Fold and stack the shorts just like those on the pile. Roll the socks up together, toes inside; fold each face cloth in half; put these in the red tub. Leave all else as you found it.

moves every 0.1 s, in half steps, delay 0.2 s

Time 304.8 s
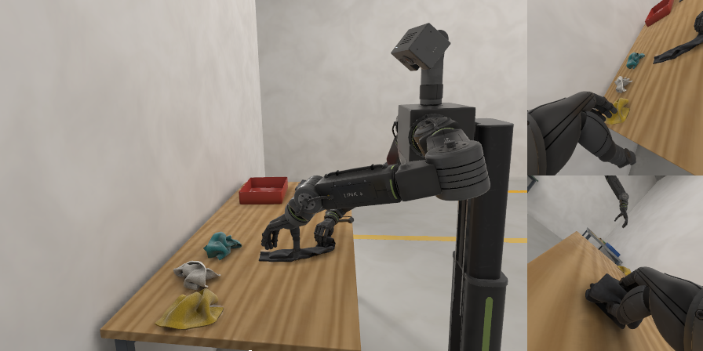C512 R555656632473587459452451427003t514537602i518552605m504552605r489548602l477548592e633588649 L505593481494600506567508426066t512500604i518422605m504421605r489421602l477420590e583533422

R498486491517500489500
R496486493516500491500
R496488493514500492500
R497488494510500493500m500496499
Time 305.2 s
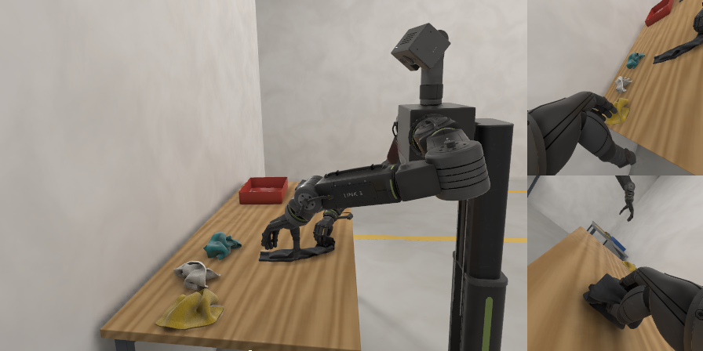C512 R555654631479592467449461423003t514536602i518552605m504551605r489548602l477548592e635584653 L505593481494600506567508426066t512500604i518422605m504421605r489421602l477420590e583533422

R499492496509500495500t500510496
R500494497
Rr500499500
hold
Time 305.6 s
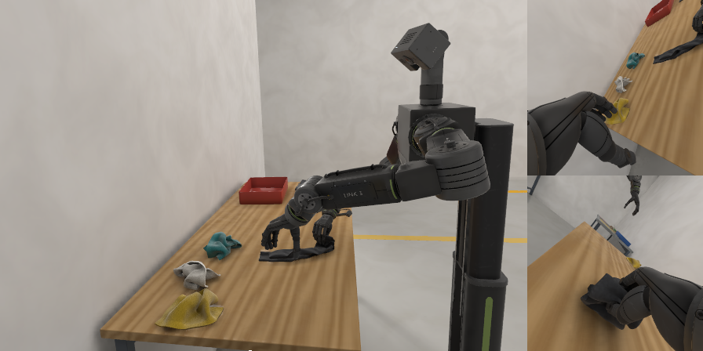C512 R554653630482595473448468421003t514536602i518551605m504551605r489548602l477548592e635582655 L505593481494600506567508426066t512500604i518422605m504421605r489421602l477420590e583533422

hold
hold
R501498499503500497500
R500496497506500495500
R499494496512500492500
